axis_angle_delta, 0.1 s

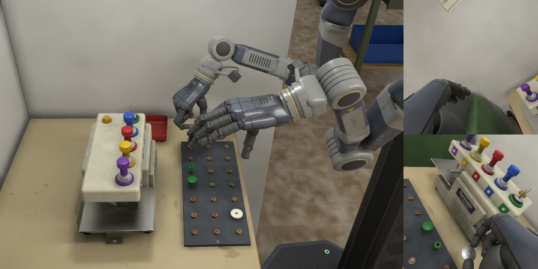R 470 -183 893, -5 10 -99, 90 43 0, 10, tips 17 29 107, 18 63 108, 7 45 63, -10 43 56, -22 42 51. L 467 191 1138, 47 0 -88, -88 -1 -47, 96, tips 15 12 123, 21 -106 124, 4 -106 125, -13 -107 122, -28 -104 102. Base. Camera 610 818 1661, -13 -78 -62, -99 14 4

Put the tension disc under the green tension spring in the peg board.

right position: 0.0 0.0 -4.9; rotation: 0.08 -0.08 -0.99 0.5; gripper: 0.0; thumb: 0.0 0.5 -0.3; index: 0.1 -0.7 -0.3; middle: 0.0 0.0 0.1; ring: 0.0 0.0 0.0; little: 0.0 0.0 0.0
left position: 0.0 0.0 0.0
base: 0.0 0.0 0.0
